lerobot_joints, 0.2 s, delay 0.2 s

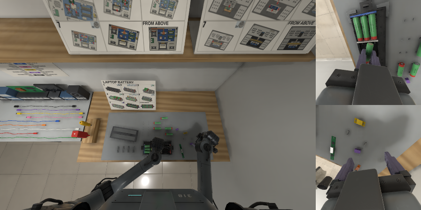R joints -24 -9 10 109 34 -83 -92, 259 -313 87, 0 0 -100, 71 -70 0, 94. L joints -10 5 -56 93 43 -91 84, 197 10 66, -15 5 -99, 93 -32 -15, 17. Torso joints 641. Base. Head 0 69. Camera 216 0 948, 36 0 -93, 0 -100 0
{"right_j1.pos": -23.8, "right_j2.pos": -8.6, "right_j3.pos": 10.0, "right_j4.pos": 109.4, "right_j5.pos": 33.5, "right_j6.pos": -83.5, "right_j7.pos": -91.7, "right_grip.pos": 100, "left_j1.pos": -9.6, "left_j2.pos": 5.1, "left_j3.pos": -55.8, "left_j4.pos": 93.2, "left_j5.pos": 43.0, "left_j6.pos": -90.8, "left_j7.pos": 84.1, "left_grip.pos": 18, "t1.pos": 640.8, "forward.pos": 0.0, "left.pos": 0.0, "turn_left.pos": 0.0, "pan.pos": 0.1, "tilt.pos": 68.8}

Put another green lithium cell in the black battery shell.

{"right_j1.pos": -23.8, "right_j2.pos": -8.6, "right_j3.pos": 10.0, "right_j4.pos": 109.4, "right_j5.pos": 33.5, "right_j6.pos": -83.4, "right_j7.pos": -91.6, "right_grip.pos": 100, "left_j1.pos": -14.5, "left_j2.pos": 2.4, "left_j3.pos": -53.3, "left_j4.pos": 92.4, "left_j5.pos": 50.6, "left_j6.pos": -87.1, "left_j7.pos": 92.5, "left_grip.pos": 0, "t1.pos": 640.8, "forward.pos": 0.0, "left.pos": 0.0, "turn_left.pos": 0.0, "pan.pos": 0.0, "tilt.pos": 68.8}
